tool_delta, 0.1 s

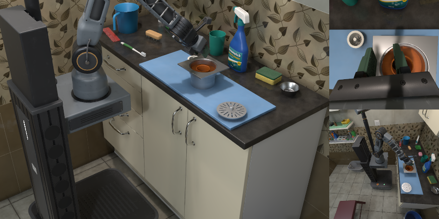R 151 828 1634, 49 74 46, 71 -4 -70, 36. Base. Camera 965, 0 56 83, 100 0 0

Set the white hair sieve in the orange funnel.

R512480510489500514500 B500500500
